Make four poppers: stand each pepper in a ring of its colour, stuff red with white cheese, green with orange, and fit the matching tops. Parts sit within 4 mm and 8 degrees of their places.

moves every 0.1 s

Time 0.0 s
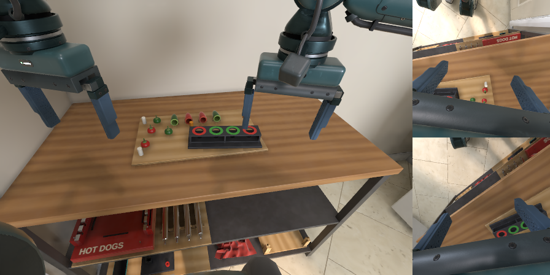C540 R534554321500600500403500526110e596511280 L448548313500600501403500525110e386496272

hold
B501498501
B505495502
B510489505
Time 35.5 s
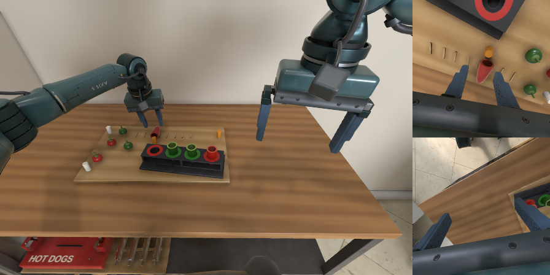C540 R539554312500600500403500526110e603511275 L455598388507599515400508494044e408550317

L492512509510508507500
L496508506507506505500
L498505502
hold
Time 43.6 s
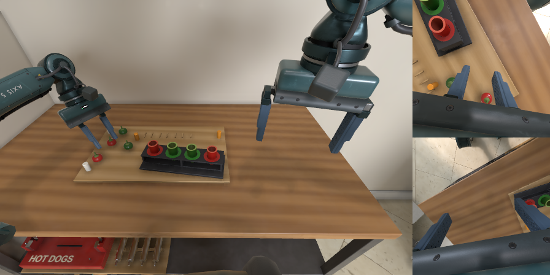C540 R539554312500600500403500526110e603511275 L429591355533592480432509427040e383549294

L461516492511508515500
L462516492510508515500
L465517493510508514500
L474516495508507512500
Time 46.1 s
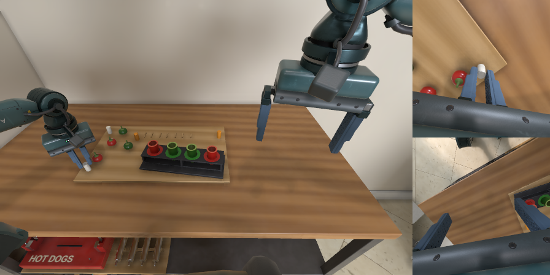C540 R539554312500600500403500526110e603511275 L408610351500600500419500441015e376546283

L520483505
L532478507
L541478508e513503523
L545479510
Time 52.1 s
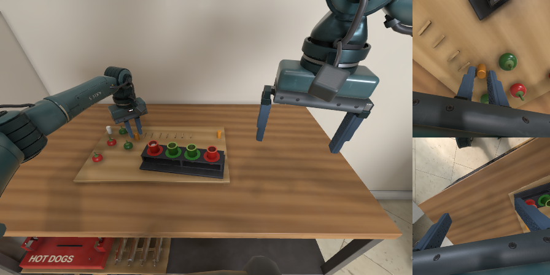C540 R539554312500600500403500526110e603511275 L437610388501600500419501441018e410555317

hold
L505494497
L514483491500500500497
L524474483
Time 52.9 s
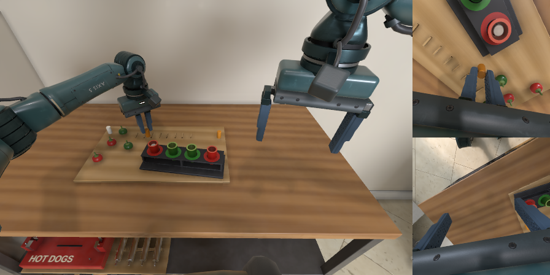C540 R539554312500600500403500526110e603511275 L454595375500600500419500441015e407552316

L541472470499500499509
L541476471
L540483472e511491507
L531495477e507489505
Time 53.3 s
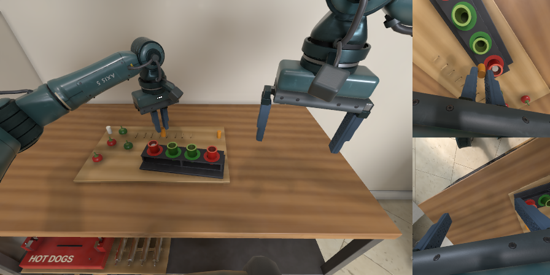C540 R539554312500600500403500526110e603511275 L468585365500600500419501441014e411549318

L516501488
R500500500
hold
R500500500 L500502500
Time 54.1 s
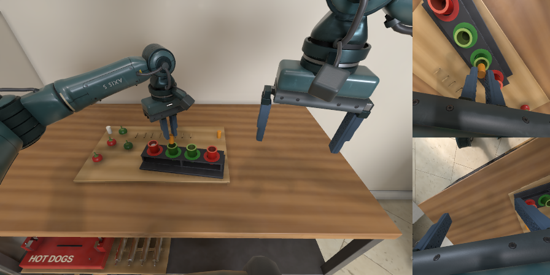C540 R539554312500600500403500526110e603511275 L475588359500600500419500441014e412549319

hold
hold
L500506499
L499512499
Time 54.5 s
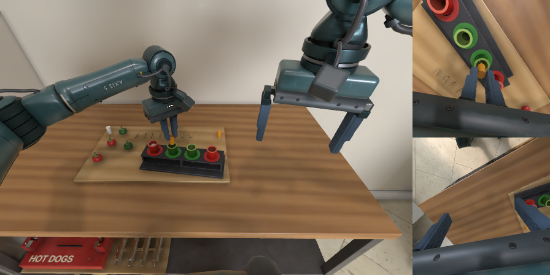C540 R539554312500600500403500526110e603511275 L475590359500600500419500441014e412549319

L499515499
L499514500
L500512500
L500510500
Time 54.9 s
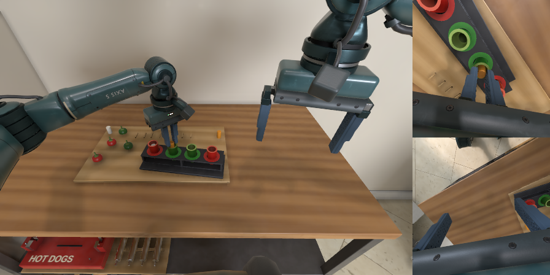C540 R539554312500600500403500526110e603511275 L475595359500600500419500441014e411551318

L500506500
hold
hold
hold
L500500500500500500516
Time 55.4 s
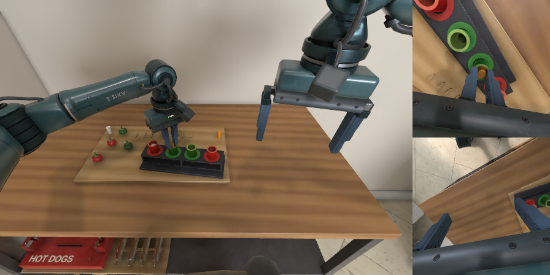C540 R539554312500600500403500526110e603511275 L475596359501600500419500441014e411552318

hold
hold
hold
L495495503500500501500
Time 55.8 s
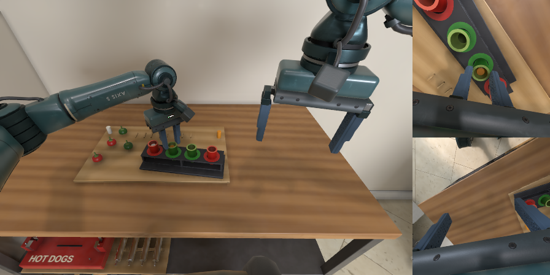C540 R539554312500600500403500526110e603511275 L475596359500600500419500441030e411552318

L485487509501500501500
L472486516502500501500
L460493522502500501500
L452501527502500501500
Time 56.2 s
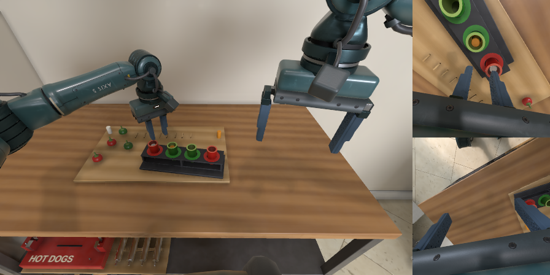C540 R539554312500600500403500526110e603511275 L465592365499600502419500441030e407550316

L449505528502500501500
L449506528502500502500
L450507528502500502500
L450507528502500502500
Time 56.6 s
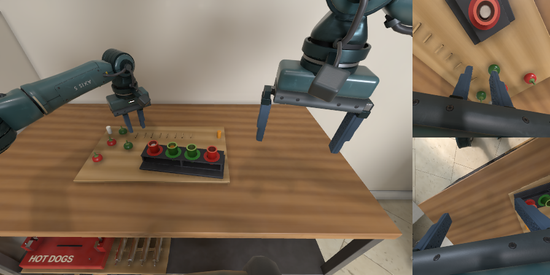C540 R539554312500600500403500526110e603511275 L442595379497600504419500441030e402549313

L450507527502500502500
L450507527502500502500
L450507528502500501500
L452507527502500502500
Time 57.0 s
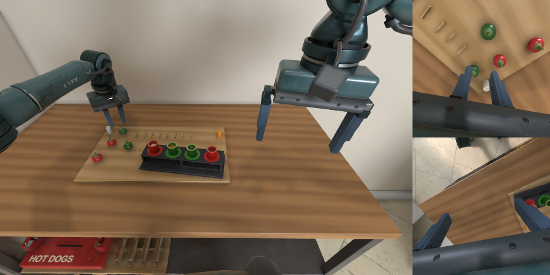C540 R539554312500600500403500526110e603511275 L421598390496600506419500441030e402548313

L455507525502500502500
L464508520502500502500
L475510514
L486508509502501501500
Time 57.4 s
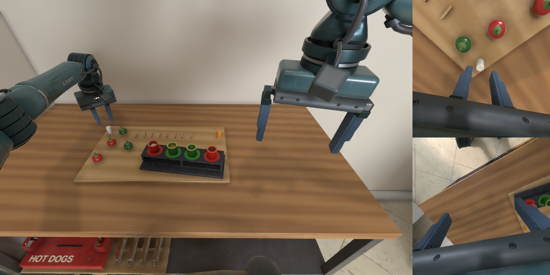C540 R539554312500600500403500526110e603511275 L408602398494600508419500441030e409548317

hold
hold
hold
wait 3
L501500501
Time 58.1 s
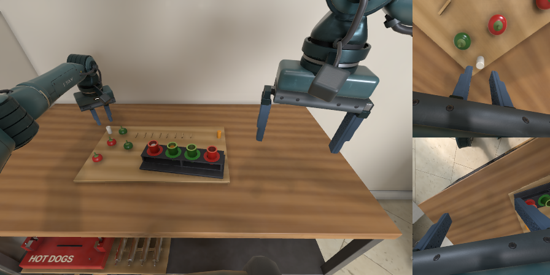C540 R539554312500600500403500526110e603511275 L407602398494599509419500441030e409548318

hold
hold
L500500500
L500502500
L501509500
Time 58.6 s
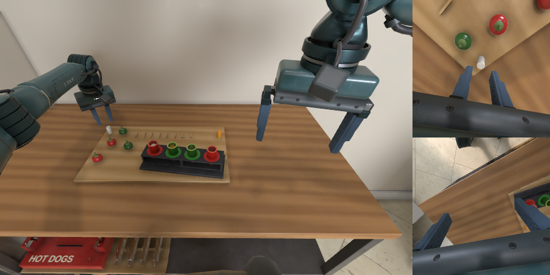C540 R539554312500600500403500526110e603511275 L407602399494599509419500441030e410548318

L502517500
L501518500
L500515500
L500508500
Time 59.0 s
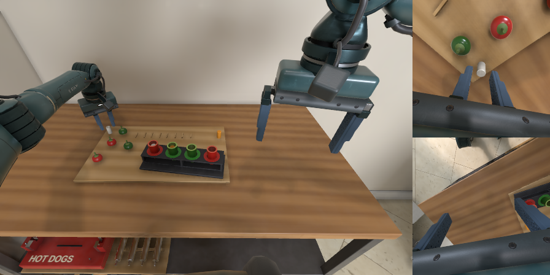C540 R539554312500600500403500526110e603511275 L408609399494599509419501441030e411551318

hold
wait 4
L499500500
hold
hold
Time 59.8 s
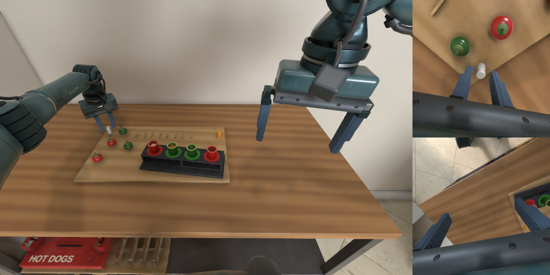C540 R539554312500600500403500526110e603511275 L408610399494599509419501441030e411551318

hold
L500500500500500500483
hold
hold
hold
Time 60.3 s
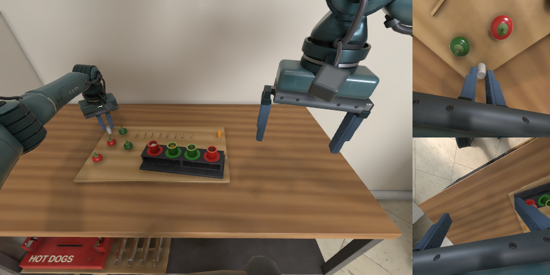C540 R539554312500600500403500526110e603511275 L408610399494599509419501441016e411551318

hold
hold
L503492499
L509479496
L521471492
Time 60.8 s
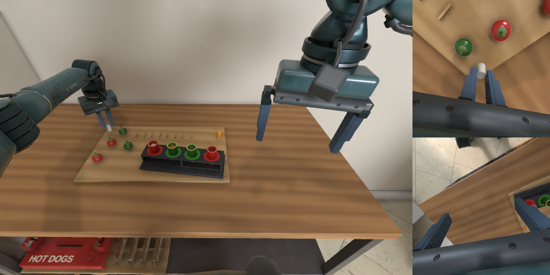C540 R539554312500600500403500526110e603511275 L410604398494599509419500441015e409550317

L535473486
L546480481
L550486479499500499500
L552490478
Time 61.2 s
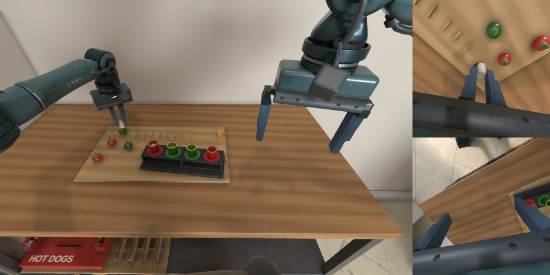C540 R539554312500600500403500526110e603511275 L428596390494599509419500441015e403548314

L553492478
L552492477
L552492478
L553492478
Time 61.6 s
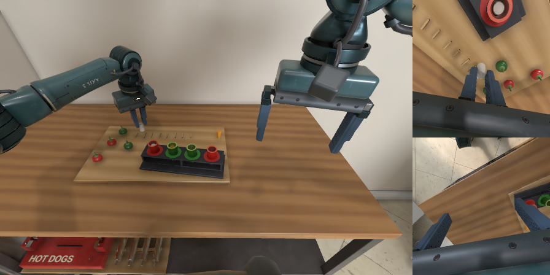C540 R539554312500600500403500526110e603511275 L449592380494599509419500441015e405548315

L552492478
L552491478
L552491478
L552491478499500499500
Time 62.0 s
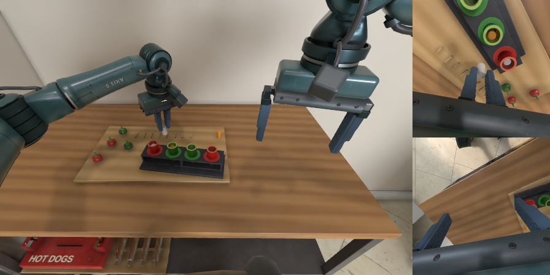C540 R539554312500600500403500526110e603511275 L468589371494599509419500441015e413548319

L552491478
L551491478
L552492478
L550494479e533487510
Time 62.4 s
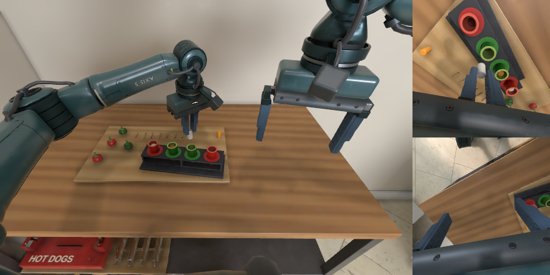C540 R539554312500600500403500526110e603511275 L492585361494599509419500441015e425548324

L547497480e532487508
L537502484e526493505
L525509489e520503503
L513509495
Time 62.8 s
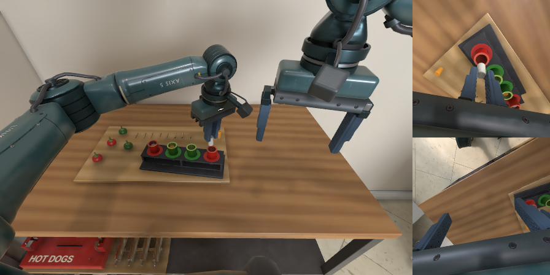C540 R539554312500600500403500526110e603511275 L505587355494599509419500441015e437545327

L505506498
hold
hold
hold
L499506499
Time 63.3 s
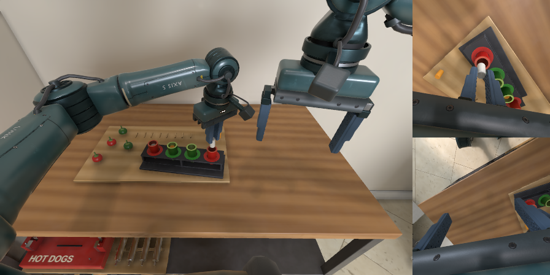C540 R539554312500600500403500526110e603511275 L506588354494599509419500441015e438545327

L498512499
L498515499
L499514500
L500512500
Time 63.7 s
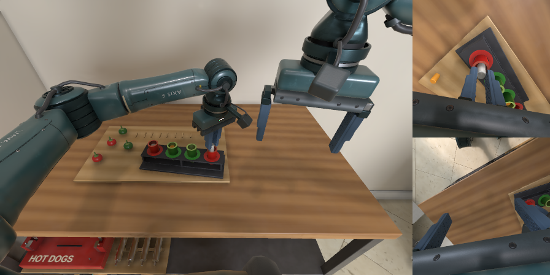C540 R539554312500600500403500526110e603511275 L506593354494599509419500441015e437548326

L500511500
hold
hold
L500500500
hold
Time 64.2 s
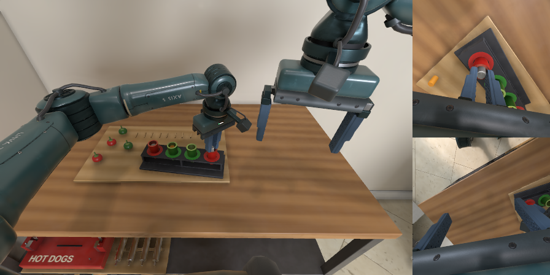C540 R539554312500600500403500526110e603511275 L506596354494599509419501441015e436549326

L500500500500500500515
hold
hold
hold
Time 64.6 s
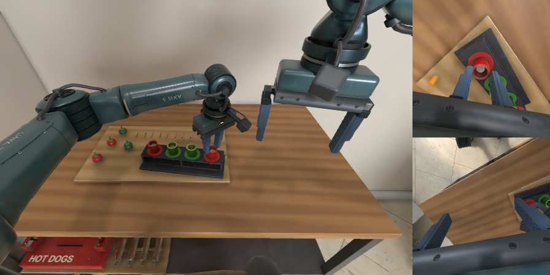C540 R539554312500600500403500526110e603511275 L506596354494599509419501441030e436549326

L500499501500501501500
L502493508501506501500
L505488518502511501500
L507493533503515501500
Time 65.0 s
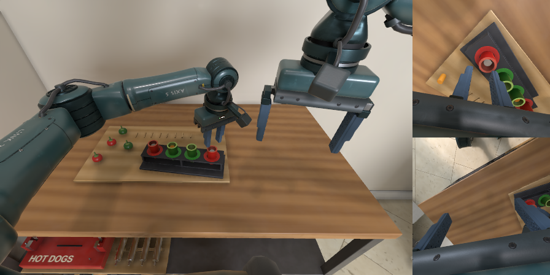C540 R539554312500600500403500526110e603511275 L506593357494599510415500448030e438547327

L509502544504518501500
L511510551504519501500
L512513552504518501500
L511515548504517501500
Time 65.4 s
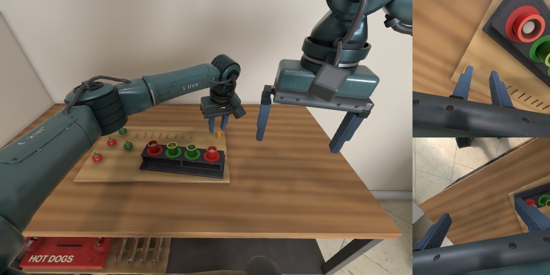C540 R539554312500600500403500526110e603511275 L512597379496599516404500474030e450546327

L509514541504515501500
L506513529504512501500
L503512518503508500500
L501508509502505500500
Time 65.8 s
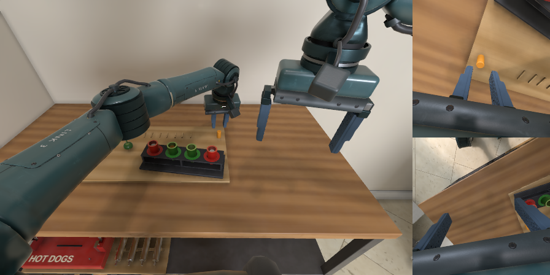C540 R539554312500600500403500526110e603511275 L514601389498598520401500488030e461547325

hold
L501500501
hold
hold
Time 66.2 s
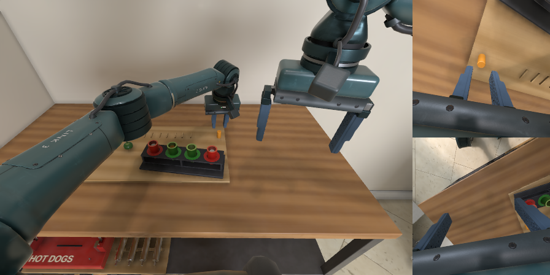C540 R539554312500600500403500526110e603511275 L515602390498598521401500490030e462548325

L501509500
L501517499
L501520499
L500516500
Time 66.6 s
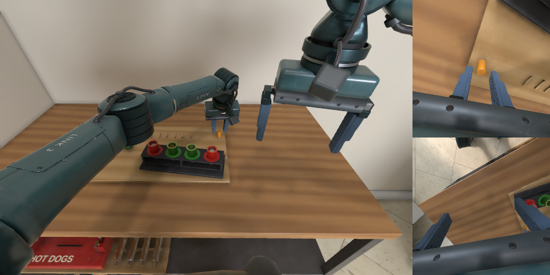C540 R539554312500600500403500526110e603511275 L515608390498598521401500490030e463550324

L500509500
hold
hold
hold
L500500500500500500484
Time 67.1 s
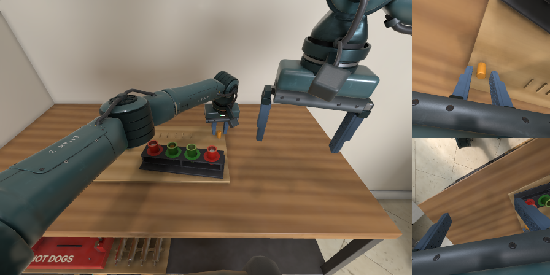C540 R539554312500600500403500526110e603511275 L515610390498598521401500490030e463551324

hold
hold
hold
L498495496500500500497
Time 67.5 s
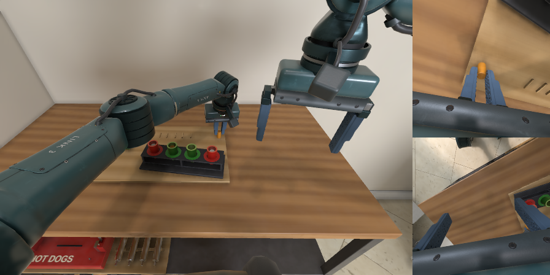C540 R539554312500600500403500526110e603511275 L515610390498598521401500490015e463551324

L493486489
L486477481
L480473473499500500496
L477473467499500500509
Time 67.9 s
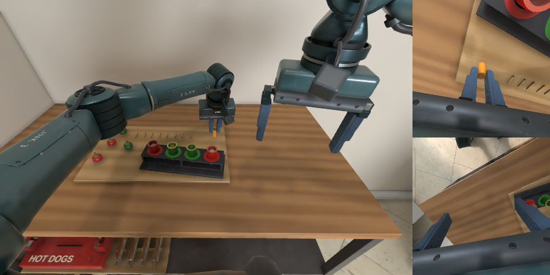C540 R539554312500600500403500526110e603511275 L508600381498598522401500490014e449548327

L476474464499500500490
L475474464
L475474464498499500509
L476477465
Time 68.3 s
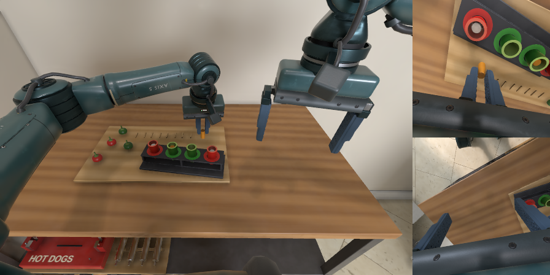C540 R539554312500600500403500526110e603511275 L498590367498598521401500489014e431544326

L482484474499500500500
hold
L498499497
hold
